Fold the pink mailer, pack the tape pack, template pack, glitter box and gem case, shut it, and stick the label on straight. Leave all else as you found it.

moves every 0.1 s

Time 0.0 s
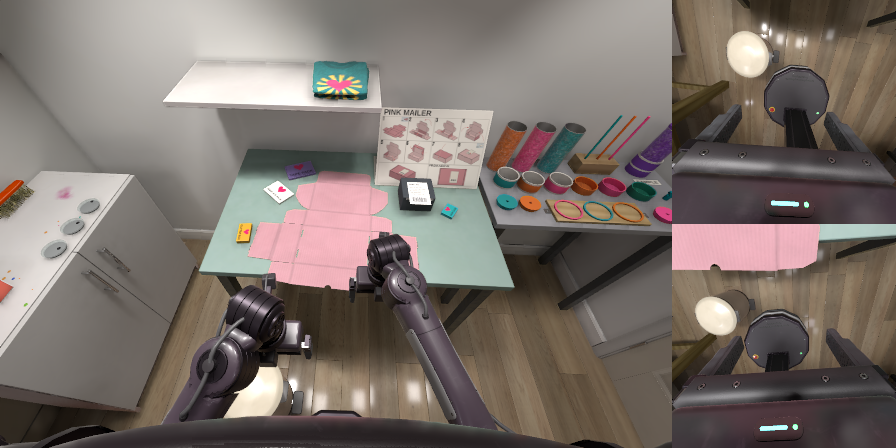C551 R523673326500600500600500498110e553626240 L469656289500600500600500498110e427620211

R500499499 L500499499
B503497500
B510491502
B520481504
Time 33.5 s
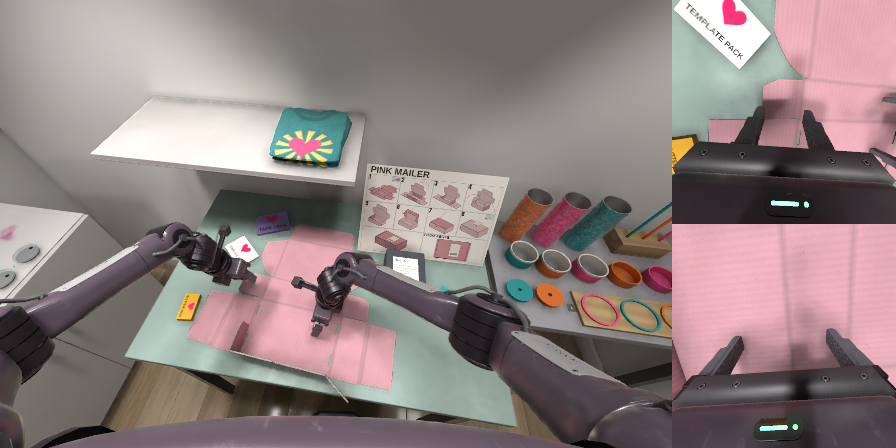C551 R486707329481598505523500597110e554607285 L429692351522596519596483478050e391593274

L487526503494501497500
L495526502495501497500
L500523500496500497500
L502519499497500498500
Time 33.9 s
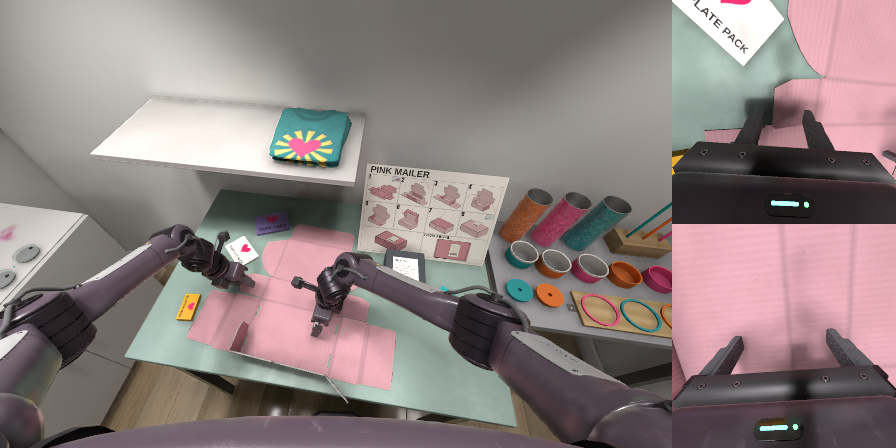C551 R486707329481598505523500597110e554607285 L427703352527596512595476478050e400596280

L505511498
L507503499
L508500498500500500500
L509500498
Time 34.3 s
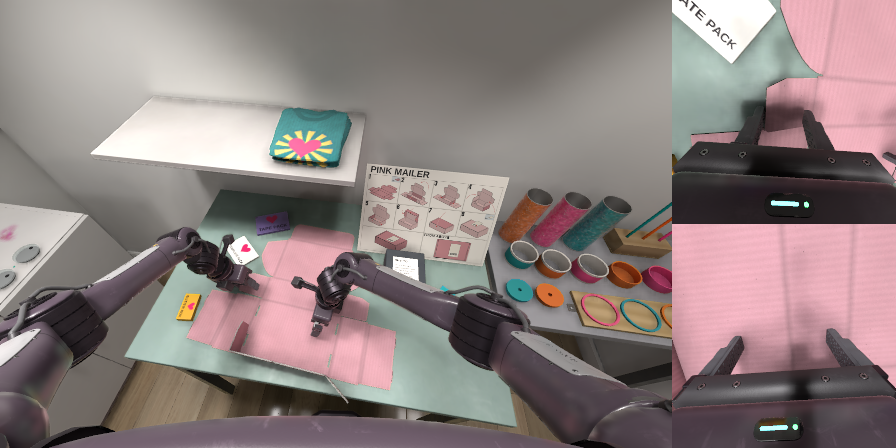C551 R486707329481598505523500597110e554607285 L430705351527596511595476478051e403598281

L508494498505499500500
L510487498510498500500
L513482496509498503500
L516480496506499505500e485494489
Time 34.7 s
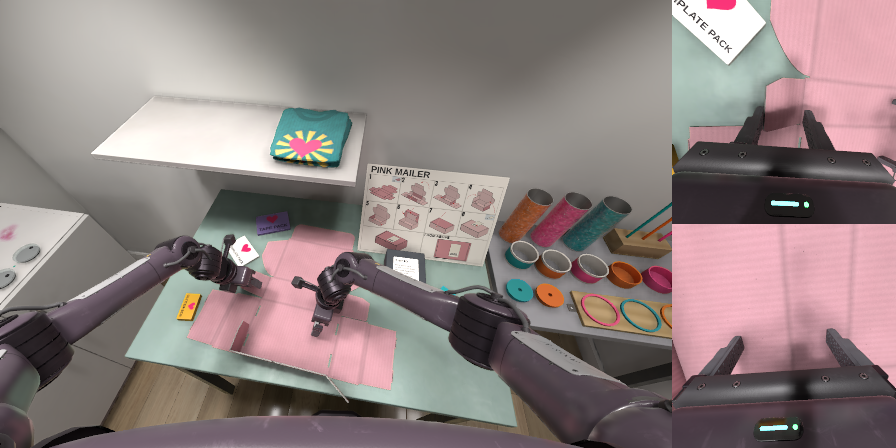C551 R487707330481598505523500597110e554607285 L434698350523595523596482478051e395597274

L518481497505500506500
L519484497504500506500
L522488495502500504500
L525492494501500502500
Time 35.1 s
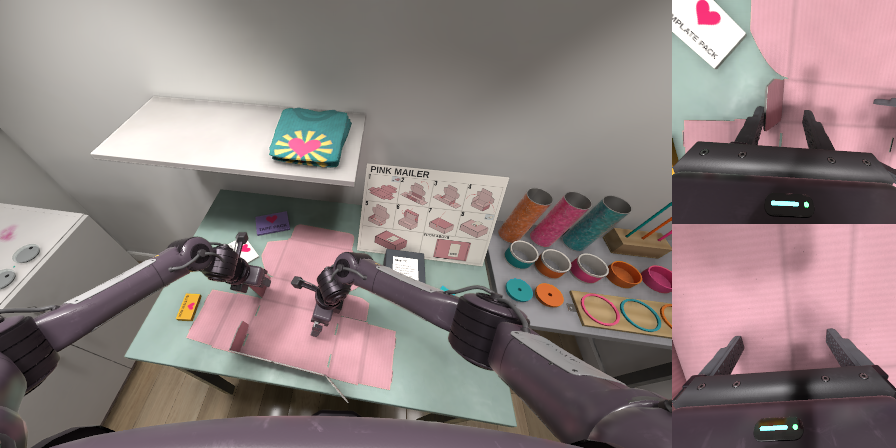C551 R486707329481598505523500597110e554607285 L442692348515595528597491477050e392596272

L528498494500500501500
L531504493
L530510493
L528514494
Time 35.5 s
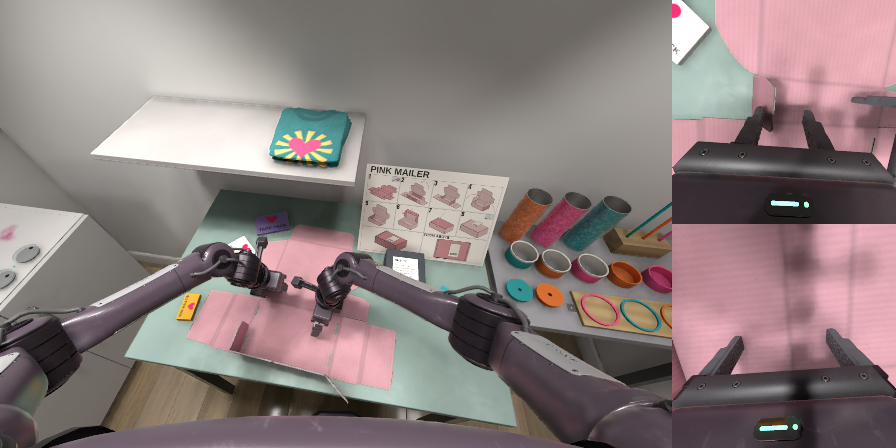C551 R486707329481598505523500597110e554607285 L455694345515595528597492477050e397600273

L520518495
L512520497
L505520499
L502517500
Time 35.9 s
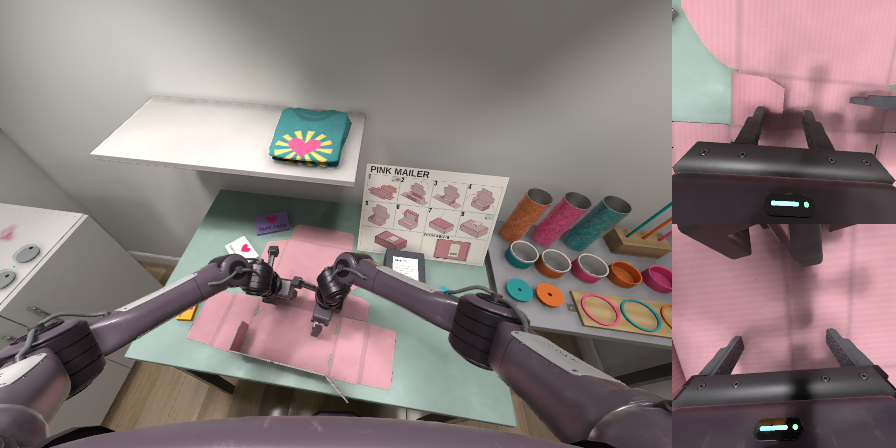C551 R486707329481598505523500597110e554607285 L460702344515595528597491477050e402604274

L500515499
L499512500
L499508500
L499506500
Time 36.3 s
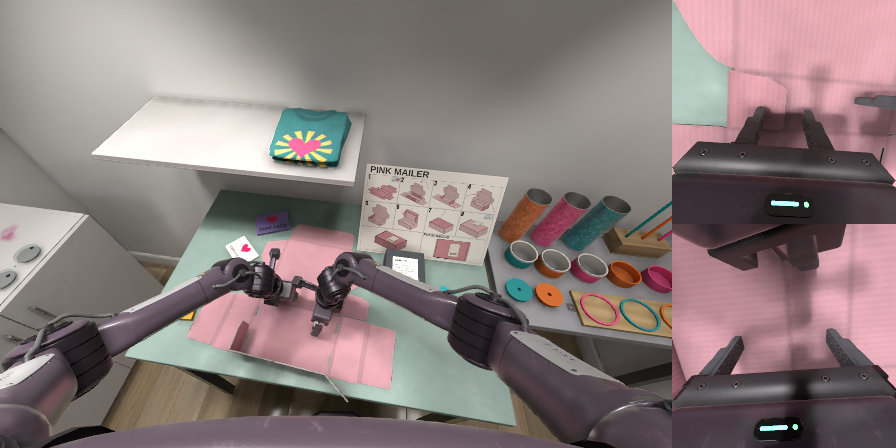C551 R486708330480598505523500597110e553607286 L460705345514595528597492477050e404605275

L496497500e495496502
L492486501
L484475505
L476471506
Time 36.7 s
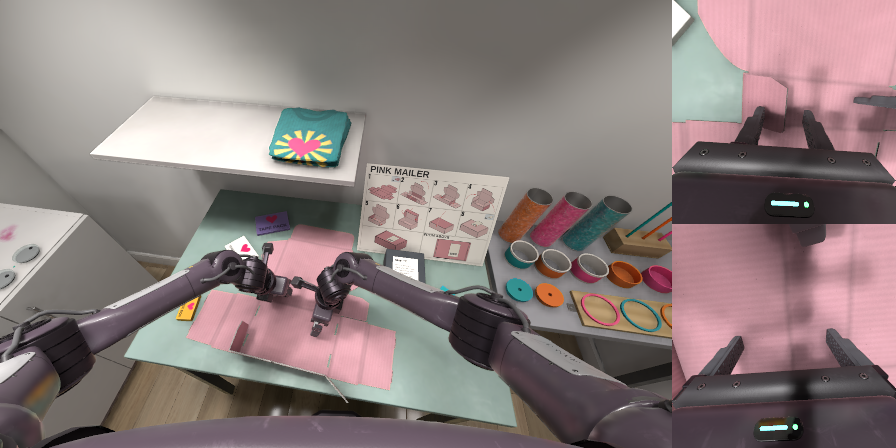C551 R486707329480598505523500597110e554607285 L455697345515595528597492478050e400602273

L471472507
L472474507
L480474505
L490476503
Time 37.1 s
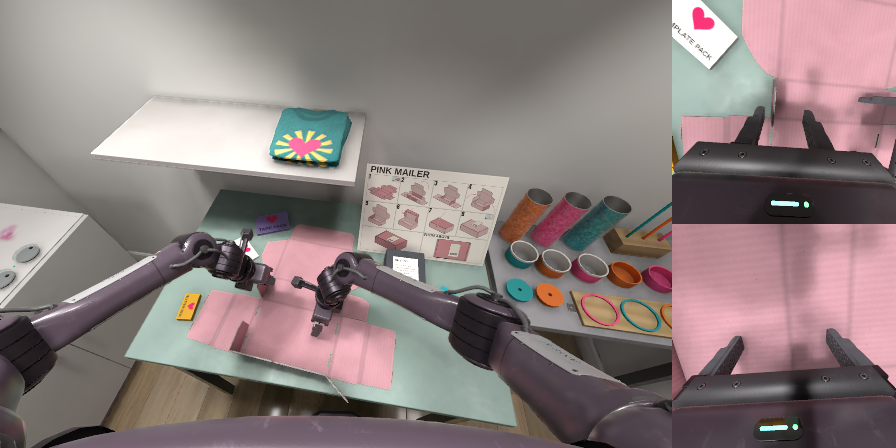C551 R486707329481598505523500597110e554607285 L445685348515595528597491477050e392596272

L497486502
L499496501
hold
hold
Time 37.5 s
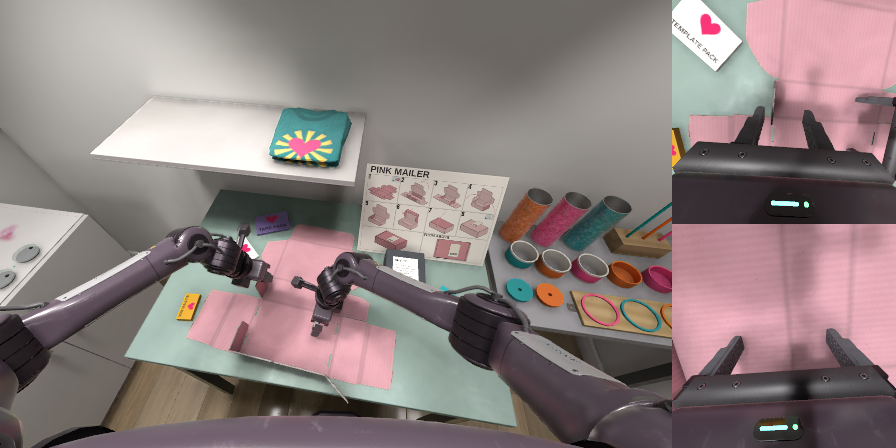C551 R486707329481598505523500597110e554607285 L444683348515595528597491477050e390594271

R502504496 L504501489500500501530
R502493495500499501460 L509501476499500503500
R505477488500499502460 L513500463499500504500
R508464481501500502460 L517500454499500505500e495499490
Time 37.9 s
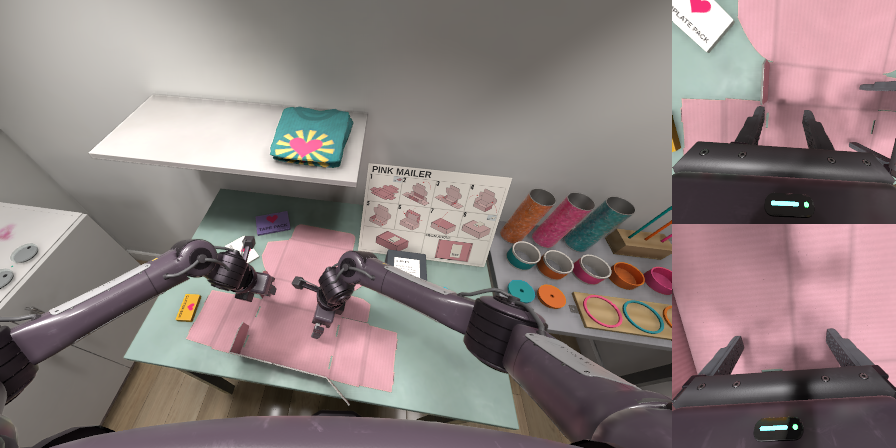C552 R488701324479598504522500598110e561607282 L449684334511596526597495478052e389594265

R513463471 L518506452499500505500
R515467464500500500500 L516514459499500504500
R515471462499500499460 L509528474
R513474461499500499462 L503538490499500501500
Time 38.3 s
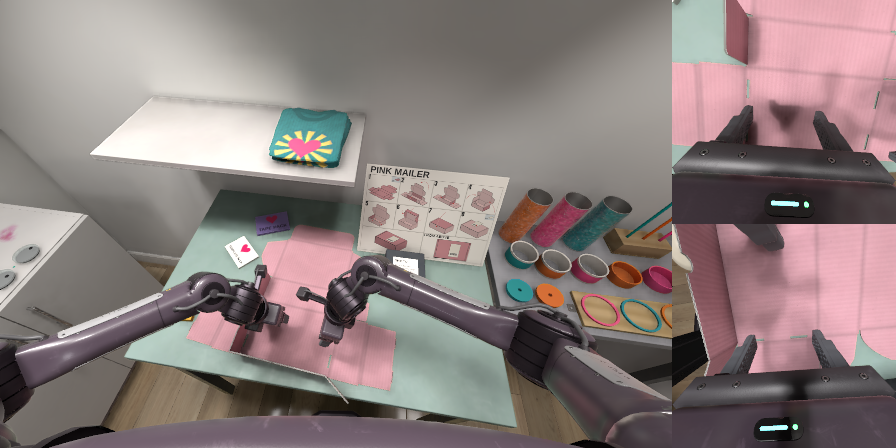C551 R493687311479598505522500597070e574608278 L453693322506597525597500478080e388597263

R508483457 L500540498
R504492451e515504486 L501536499
R502498448 L501527499
R501501448500500499500 L501517498
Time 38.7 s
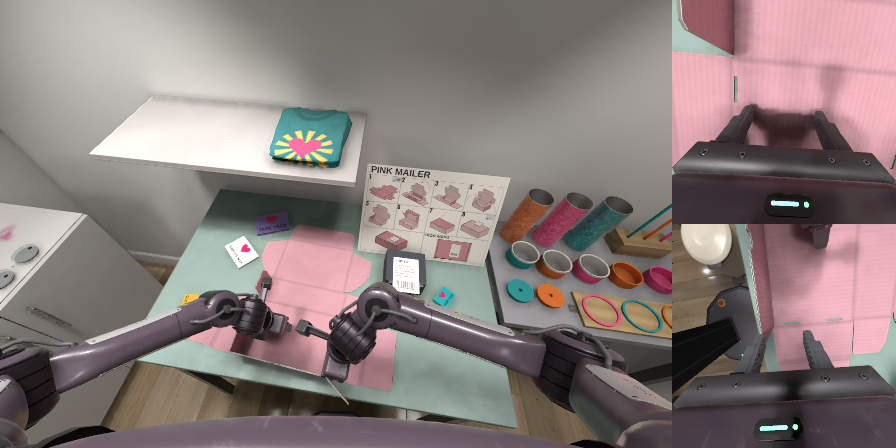C551 R495684289480598505522500597050e582610271 L454707321506597524597500478080e394602263

R501502448499500498500 L500512499
R500503450 L500513498
R500507453
R501513460500500499500 L500514498
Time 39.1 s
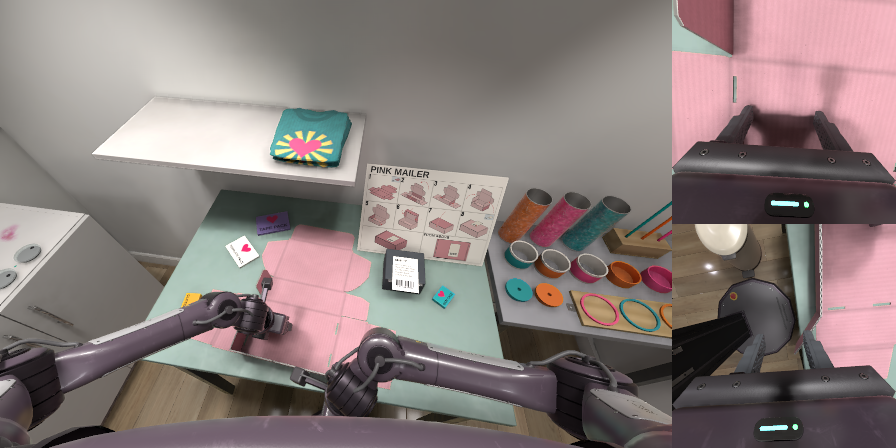C551 R494686270482598504522500597050e584613265 L454707323506596526597500478080e395603265

R502524475e504500497
R503535489e502497505
R503535499
R503527501
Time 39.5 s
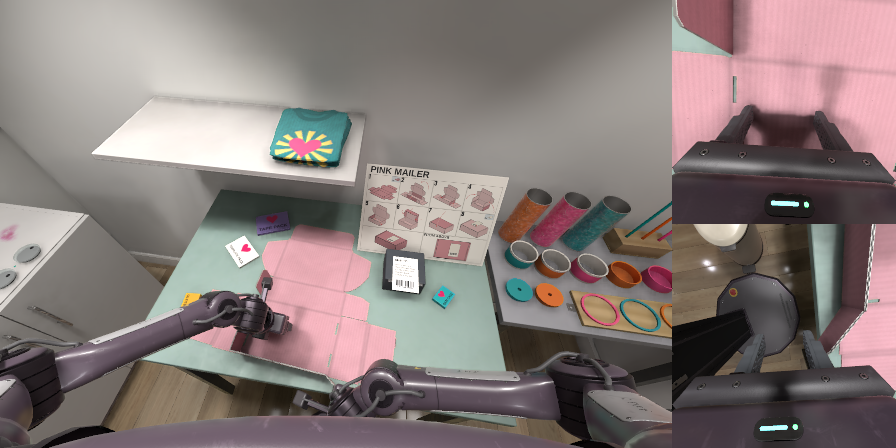C551 R495700264483598504523500597050e585613264 L454707323506597525597500478080e394603265

R502514502
R501504502
hold
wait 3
R499500502
